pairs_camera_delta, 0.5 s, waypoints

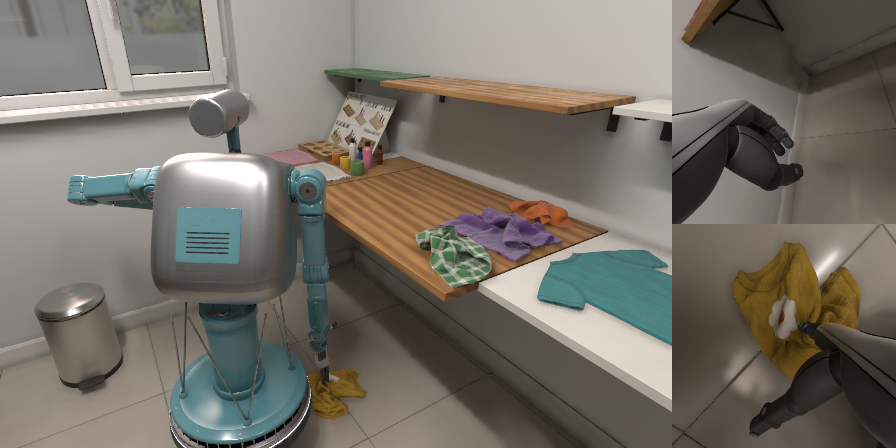R -85 551 1734, -37 29 89, 33 93 -16, 96, tips 15 -6 125, 27 143 98, 4 153 101. L -546 52 1739, 8 90 42, -42 41 -81, 23, tips 15 -28 124, 21 -67 126, 4 -66 125. Base. Camera 1328, -2 -91 -41

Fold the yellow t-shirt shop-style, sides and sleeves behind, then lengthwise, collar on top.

R: position x=+4 y=+7 z=-2 rotation rx=-4.0 ry=+1.3 rz=-1.9 thumb thumb_x=+0 thumb_y=+0 thumb_z=+0 index index_x=+0 index_y=+1 index_z=-2 middle middle_x=+0 middle_y=-1 middle_z=+1 | L: position x=+0 y=+0 z=+0 grip=-1 thumb thumb_x=+0 thumb_y=+0 thumb_z=+0 index index_x=+0 index_y=+0 index_z=+0 middle middle_x=+0 middle_y=+0 middle_z=+0
